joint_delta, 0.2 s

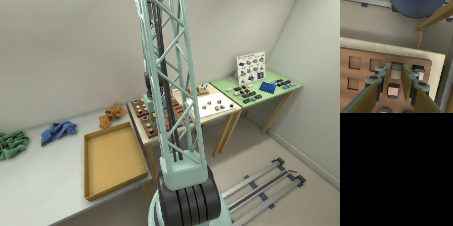R joints 52 32 138 -1 10 -11, 344 -401 66, 0 0 -100, 63 78 0, 25. Torso joints 102. Base. Camera 15 134 738, 31 -68 -67, -91 -41 0

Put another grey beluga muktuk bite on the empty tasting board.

R500507501499492501499 B500500500
